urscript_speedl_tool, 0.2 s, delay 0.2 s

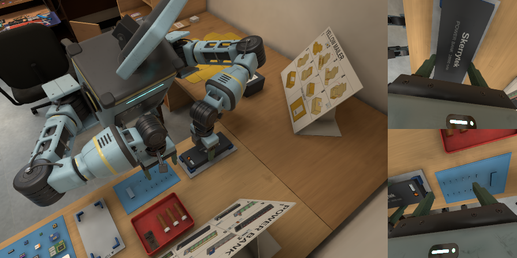R -139 717 425, 0 100 0, -82 0 -57, 92. L 12 761 530, 1 100 1, 57 0 -82, 73. Base. Camera 802, -3 77 64, 100 4 0

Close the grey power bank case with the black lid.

speedl(in_tool([0.000, 0.000, 0.000, 0.00, 0.00, 0.00]), a=5) # right
rq_move(41) # right
speedl(in_tool([-0.001, 0.000, 0.016, 0.00, 0.00, 0.00]), a=5) # left
rq_move(111) # left
set_base([0.000, 0.000, 0.00])
